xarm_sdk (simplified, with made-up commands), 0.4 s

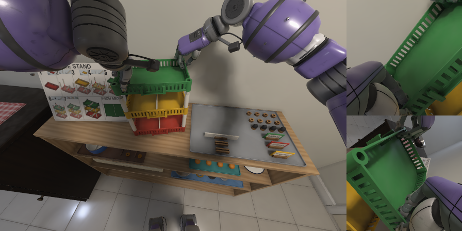R 567 -86 299, 45 5 -89, -2 100 5, 0, tips 16 41 124, 25 54 125, 7 54 125, -10 43 56. L 435 130 299, 7 31 -95, -100 -1 -8, 0, tips 15 -39 124, 21 -52 125, 6 -52 125, -11 -43 55. Base. Head -4 50. Camera 107 -6 529, 64 -5 -76, -7 -100 0
right.set_servo_cartesian([567.5, -86.1, 298.6, 177.0, 26.7, 179.9])
right.set_gripper_position(0)
right.move_thumb(15.7, 41.1, 124.4)
right.move_index(25.1, 53.7, 125.0)
right.move_middle(6.6, 53.9, 125.5)
right.move_ring(-9.9, 43.1, 56.0)
left.set_servo_cartesian([434.8, 129.9, 298.6, -175.0, 18.1, -87.7])
left.set_gripper_position(0)
left.move_thumb(14.9, -39.2, 123.6)
left.move_index(20.9, -52.0, 125.1)
left.move_middle(6.3, -52.0, 125.5)
left.move_ring(-10.8, -42.9, 55.4)
base.move(0.0, 0.0, 0.0)
head.move(-4.2, 49.9)

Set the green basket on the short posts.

right.set_servo_cartesian([567.5, -86.3, 292.0, 177.0, 26.8, 179.8])
right.move_thumb(19.2, 74.3, 107.3)
right.move_index(20.8, 40.0, 118.9)
right.move_middle(4.2, 33.0, 111.7)
right.move_ring(-9.9, 43.2, 56.0)
left.set_servo_cartesian([434.9, 129.7, 292.4, -175.1, 18.1, -87.2])
left.move_thumb(17.3, -70.1, 107.7)
left.move_index(19.8, -38.8, 119.1)
left.move_middle(4.8, -33.9, 114.3)
left.move_ring(-10.8, -42.9, 55.3)
base.move(0.1, 0.0, 0.0)
head.move(-4.1, 49.8)
